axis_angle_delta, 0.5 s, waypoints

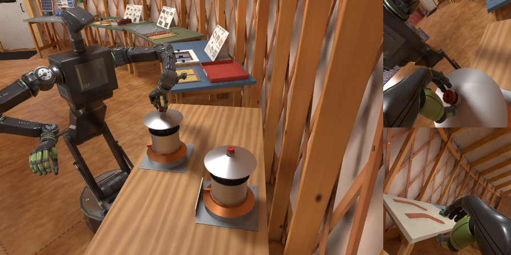R 496 -428 292, 71 -27 -65, 49 -48 73, 42, tips 15 18 124, 21 75 125, 4 75 125, -12 75 122, -28 77 109. L 465 152 312, 0 -1 -100, 100 -7 0, 37, tips 16 -22 124, 25 -74 125, 5 -73 125, -10 -42 57, -22 -40 52. Base. Camera 1429 -599 943, -60 60 -53, 72 69 -4

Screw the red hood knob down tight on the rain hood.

right position: 0.0 0.0 0.0; rotation: -0.74 -0.67 -0.02 0.1; gripper: 4.2; thumb: 0.0 0.0 0.0; index: 0.0 0.0 0.0; middle: 0.0 0.0 0.0; little: 0.0 0.0 0.0
left position: 0.1 0.2 0.0; rotation: 0.87 -0.40 0.30 0.4; gripper: 3.8; thumb: 0.0 0.1 0.0; index: -0.1 0.0 0.0; middle: 0.1 -0.1 0.0; ring: 0.0 0.1 0.8; little: 0.1 0.1 0.8
base: 0.0 0.0 0.0
